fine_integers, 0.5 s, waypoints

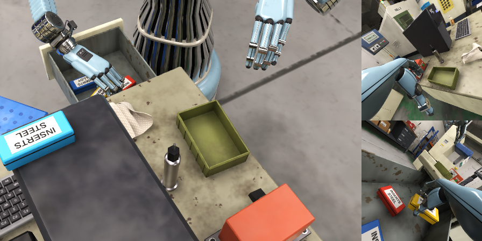R 524 -118 615, 11 5 -99, 21 98 7, 37, tips 21 65 130, 29 119 129, 8 119 128, -12 119 123, -28 130 106. L 525 287 928, 0 0 -100, -100 0 0, 108, tips 16 -23 126, 25 -155 127, 6 -155 127, -11 -156 122, -28 -156 103. Camera 1266 204 1614, -56 -5 -82, -21 97 8
52369,-11794,61463,3193,30207,907,3702,2086,6528,12966,2884,11858,12864,813,11901,12768,-1193,11904,12325,-2773,13001,10624,52483,28747,92792,22203,-22200,0,10800,1610,-2289,12635,2490,-15523,12732,647,-15514,12729,-1139,-15586,12244,-2799,-15571,10312

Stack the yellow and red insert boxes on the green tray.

51414,-7443,72660,6195,29489,685,2227,2045,7537,12774,2804,11333,12849,796,11443,12738,-1156,11499,12254,-2806,13048,10627,52512,28802,92743,22229,-22193,-4,10800,1610,-2289,12636,2490,-15523,12732,647,-15514,12729,-1139,-15586,12244,-2799,-15571,10312
